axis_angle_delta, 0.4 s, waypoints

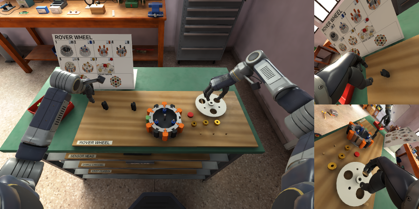R 584 -285 83, 0 1 -100, 0 100 1, 38, tips 15 20 125, 24 73 125, 6 73 125, -10 40 66, -21 39 59. L 571 314 105, 0 1 -100, -96 -26 0, 22, tips 15 -21 124, 15 -73 125, 6 -44 74, -10 -41 66, -21 -39 60. Base. Head 0 52. Camera 109 0 637, 61 0 -79, 0 -100 0

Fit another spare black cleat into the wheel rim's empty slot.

right position: 0.0 0.0 0.0; thumb: 0.0 0.0 0.0; index: 0.0 0.0 0.0; middle: 0.0 0.0 0.0; ring: 0.0 0.1 -0.1; little: 0.0 0.0 -0.1
left position: -0.8 -16.0 -0.3; rotation: 0.00 0.01 -1.00 13.3; gripper: 2.2; thumb: 0.0 0.0 0.0; index: 0.0 0.0 0.0; middle: 0.0 0.0 0.0; ring: 0.0 0.0 0.0; little: 0.0 -0.1 -0.1
base: 0.0 0.0 0.0
head: 0.1 0.0
